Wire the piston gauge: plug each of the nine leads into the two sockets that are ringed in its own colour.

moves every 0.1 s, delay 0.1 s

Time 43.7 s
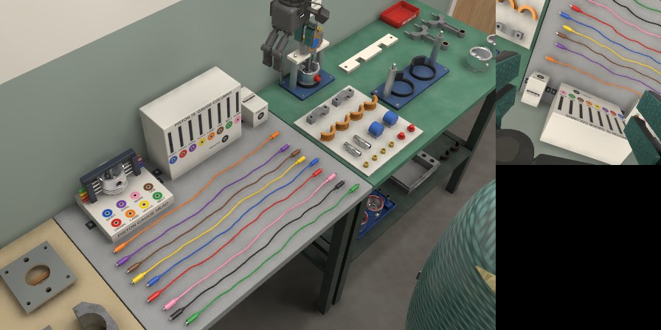C548 R526695510500600500437500422112e642608499

hold
R500502499
R500507499e500507500
R500514500e500515500
R500520500e500520500
R500524500e499521500
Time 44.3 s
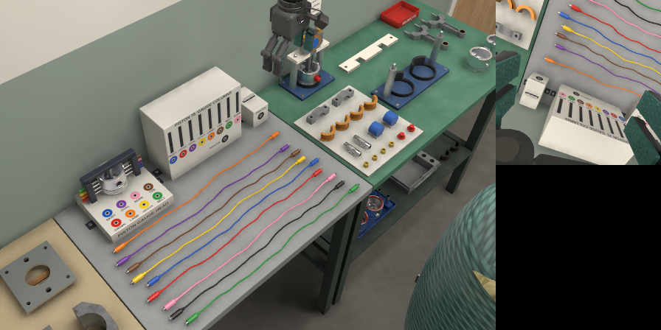C548 R526701510500600500437500422112e642613499

R500525500e499522501
R499522499e499521500
R499519499e500520500
R500519500e500520500
R500519500e500520500
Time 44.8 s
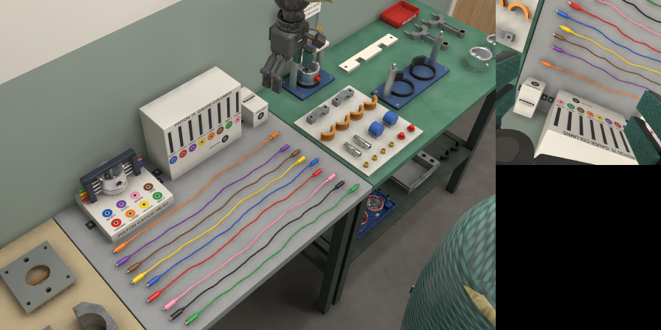C548 R526714510500600500437500422112e642625499

R500519500e500520500
R500520499e500520500
R500520499e500520500
R500519499e500520500
R500518500e500520500
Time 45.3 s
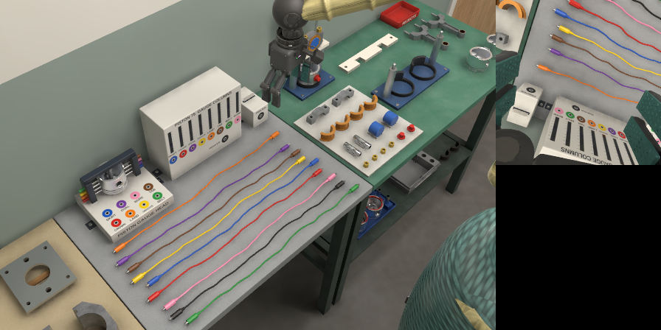C548 R526725510500600500437500422112e642636499

R500516500e501520499
R500510500e501516499
hold
R500500499
hold
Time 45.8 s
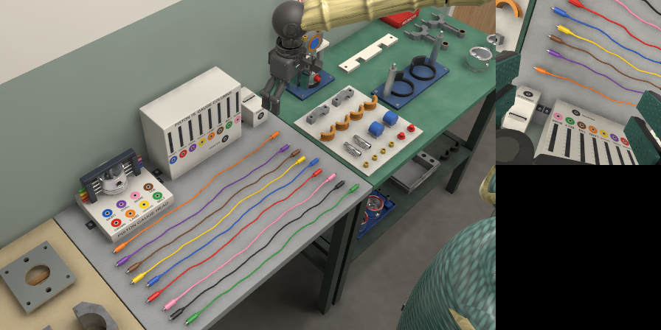C548 R526729510500600500437500422112e642642499

hold
hold
hold
R500501499500501500500
R500503500500502500500
R501505500500504500500e500504504
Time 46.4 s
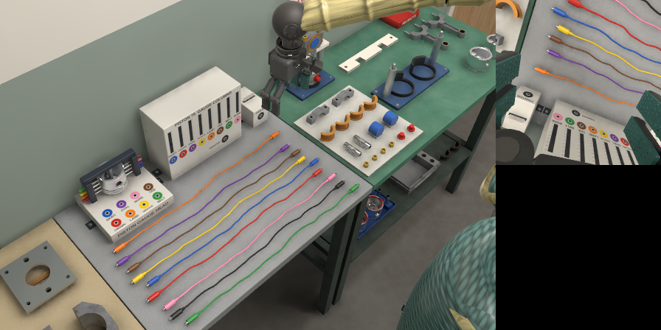C548 R526730510500600500437500423112e642642499

R502507500500507499500e501506506
R503510500500509499500e501506507
R503513500500510499500e501507508
R504515500500512499500e502509509
R505516500501514499500e503510510
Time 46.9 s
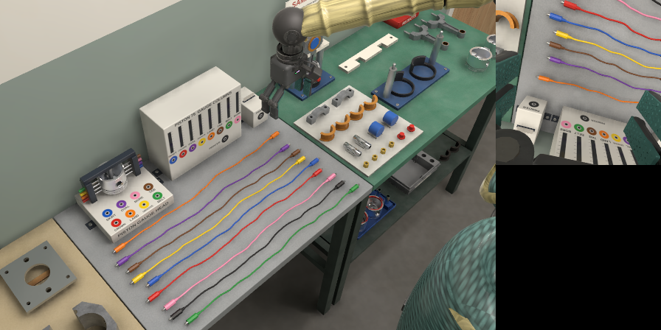C548 R527735511502600499425501434112e642646503

R505517500501515500500e503510511
R506519500500516500500e503512513
R507521499500518499500e503514513
R507521499501519499500e503514513
R507522499501520499500e504515514
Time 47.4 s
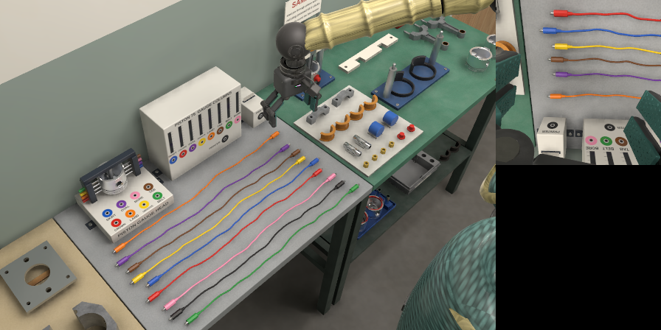C548 R531746511503600500408503460112e644653510

R507522498501521500500e504515514
R508523498501521500500e505516514
R509522498500521500500e505517514
R508522497500521500500e505517513
R508521496501521500500e505517512
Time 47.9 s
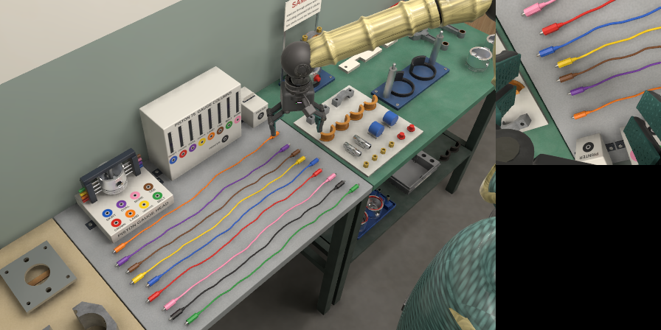C548 R535758510504600500400504500112e647661517

R508520496501521500500e506516512
R508520496501521501500e506516512
R507519497501520501500e506516511
R507518496500519501500e506516510
R507515496500518501500e506514509
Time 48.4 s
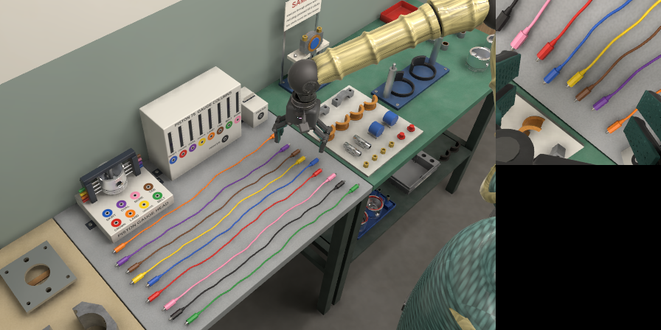C548 R539769508503600500408502539112e650670523

R507514496501517501500e505513508
R506513496501515501500e505513507
R505511496500513500500e504511506
R505510497500512500500e504510506
R504508497500510501500e504508505
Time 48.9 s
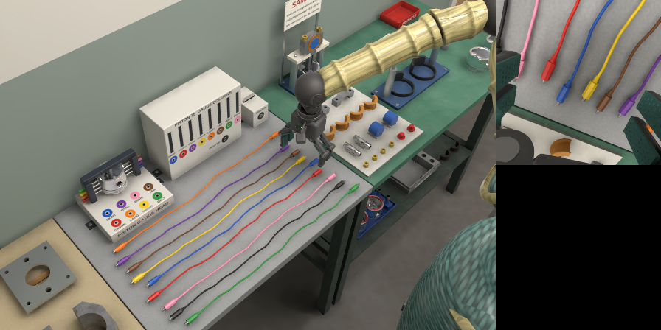C548 R543776506502600501423501564112e653677527

R503506498500508501500e503506503
R502505498500506500500e502505503
R501504498500504500500
hold
R501500499500501500500
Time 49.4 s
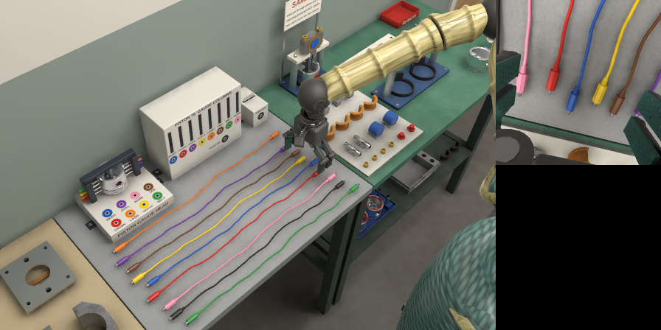C548 R544780505501600501432500573112e653679528

hold
hold
R499502501500500500460
R498504501500500500460
R498506501500501500460
